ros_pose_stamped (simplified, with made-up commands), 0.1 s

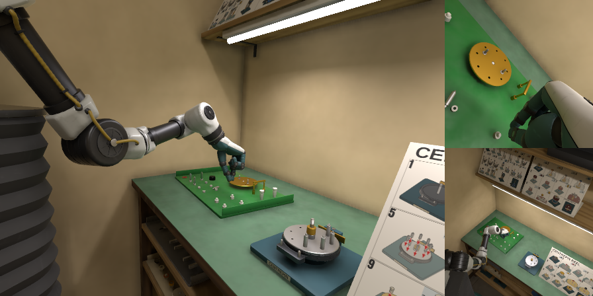R 553 -362 79, -9 -16 -98, 87 -50 0, 0, tips 15 41 124, 17 51 125, 6 44 72, -10 40 63, -21 39 57. Base. Camera -162 -671 323, 88 43 -19, 44 -90 4
pose: {position: {x: 0.5529, y: -0.3616, z: 0.0794}, orientation: {x: 0.863, y: 0.497, z: -0.079, w: 0.048}}
gripper: {position: 0.0000}
thumb: {thumb_x: 0.0149, thumb_y: 0.0406, thumb_z: 0.1243}
index: {index_x: 0.0174, index_y: 0.0512, index_z: 0.1255}
middle: {middle_x: 0.0059, middle_y: 0.0438, middle_z: 0.0716}
ring: {ring_x: -0.0103, ring_y: 0.0402, ring_z: 0.0632}
little: {little_x: -0.0215, little_y: 0.0394, little_z: 0.0571}
base: {forward: 0.0000, left: 0.0000, turn_left: 0.000}

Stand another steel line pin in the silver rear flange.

pose: {position: {x: 0.5529, y: -0.3616, z: 0.0796}, orientation: {x: 0.863, y: 0.497, z: -0.079, w: 0.048}}
gripper: {position: 0.0050}
thumb: {thumb_x: 0.0149, thumb_y: 0.0271, thumb_z: 0.1263}
index: {index_x: 0.0157, index_y: 0.0674, index_z: 0.1281}
middle: {middle_x: 0.0059, middle_y: 0.0438, middle_z: 0.0713}
ring: {ring_x: -0.0104, ring_y: 0.0403, ring_z: 0.0630}
little: {little_x: -0.0212, little_y: 0.0394, little_z: 0.0567}
base: {forward: 0.0000, left: -0.0001, turn_left: 0.000}
